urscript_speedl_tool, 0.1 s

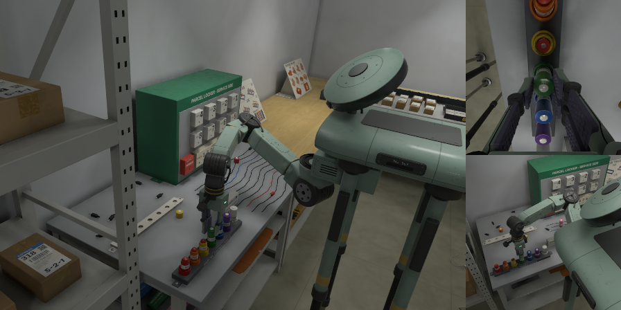R -11 767 1007, 0 100 0, -88 0 48, 27. Base. Camera 857, 3 43 90, 100 -8 0

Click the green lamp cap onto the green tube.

speedl(in_tool([0.002, -0.002, -0.005, 0.00, 0.00, 0.00]), a=5)
rq_move(214)
set_base([0.000, 0.000, 0.00])
